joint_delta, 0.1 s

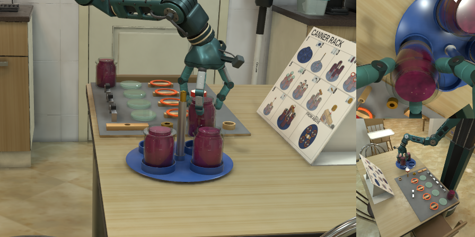R joints 58 25 69 34 -73 119, 381 -374 125, 0 0 -100, -100 3 0, 59, tips 0 -38 152, 32 18 152, -34 20 152. Torso joints 783. Base. Camera -175 -1592 509, 36 88 -30, 93 -36 5

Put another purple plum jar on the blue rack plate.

R499503466506527481485t500527490i468480484m532477483 B500500500
